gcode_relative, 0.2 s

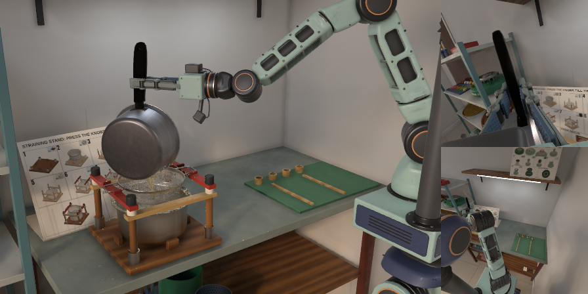R 507 543 1323, 79 62 -3, 62 -79 -4, 18. Base. Camera -587 1080 1551, 77 -56 -32, -58 -81 1

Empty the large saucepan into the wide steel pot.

G91 G1 X9.2 Y-10.5 Z0.2 A3.1 B2.4 C-0.1 S0.0
